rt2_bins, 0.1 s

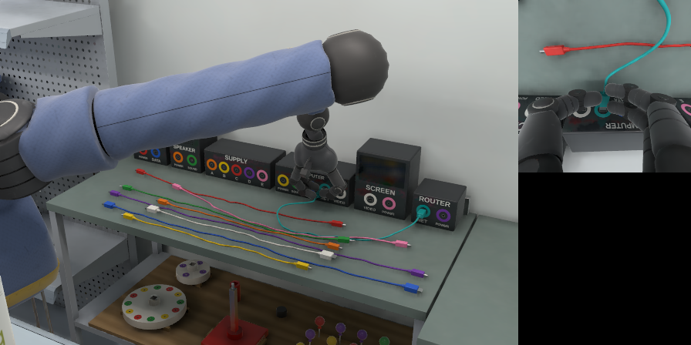R 852 -297 46, 29 12 -95, -21 97 6, 5, tips 0 -16 159, 15 10 161, -15 15 162. Base. Camera -395 -1182 824, 68 60 -42, 65 -76 -2

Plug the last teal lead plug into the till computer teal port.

0 130 128 127 128 128 128 255 128 128 128 128 128 128 128 128 128 128 128 128
